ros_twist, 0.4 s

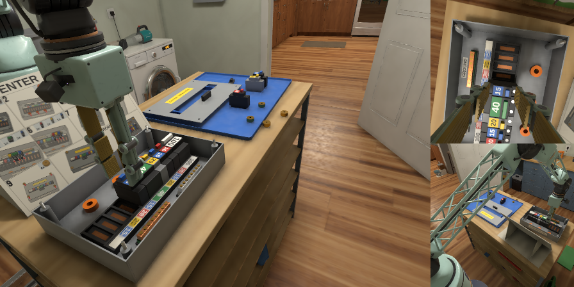R 903 -247 994, 0 0 -100, -100 -6 0, 54. Base. Camera 1305 -487 1312, -46 69 -55, 86 51 -9

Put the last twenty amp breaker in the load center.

twist: {linear: {x: -0.001, y: 0.190, z: 0.080}, angular: {x: 0.00, y: 0.00, z: 0.00}}
gripper: {position: 0.060}
cmd_vel: {linear: {x: 0.000, y: 0.000}, angular: {z: 0.000}}
